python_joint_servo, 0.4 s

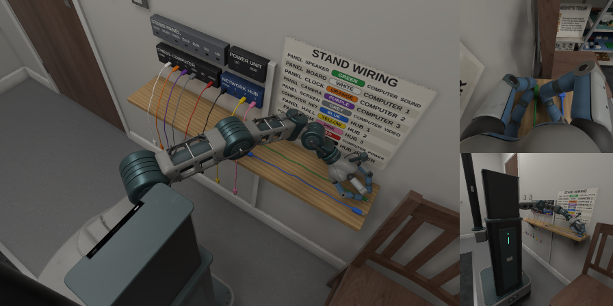R joints 97 21 77 35 49 22 156, -467 -607 809, -81 -4 -58, 37 73 -58, 17, tips 0 -14 158, 21 0 125, 0 22 158, -22 0 157. Torso joints 493. Base. Camera -399 66 1693, 35 -50 -80, -82 -58 0
arm.servo_j([1.694, 0.367, 1.346, 0.615, 0.850, 0.387, 2.716])
arm.gripper.move(0.017)
arm.move_thumb(0.000, -0.014, 0.158)
arm.move_index(0.021, 0.000, 0.125)
arm.move_middle(0.000, 0.022, 0.158)
arm.move_ring(-0.022, 0.000, 0.157)
torso.move(0.493)
base.move(0.000, 0.000, 0.000)

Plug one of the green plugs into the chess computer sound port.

arm.servo_j([1.727, 0.336, 1.394, 0.583, 0.841, 0.363, 2.722])
